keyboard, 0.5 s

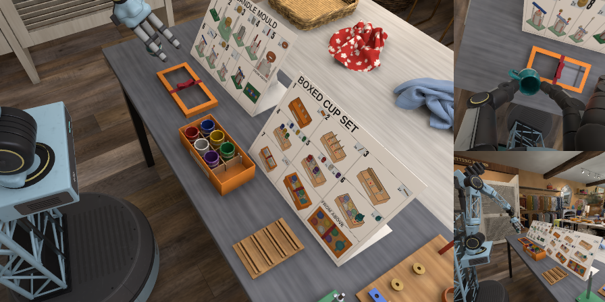R -263 685 994, 24 95 20, 70 -3 -71, 38, tips 0 -31 176, 30 126 155, 0 31 179, -30 126 155. Base. Camera 863, 0 80 61, 100 0 0

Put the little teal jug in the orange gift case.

> d66 r45 s105 i5 e18 l3 x15
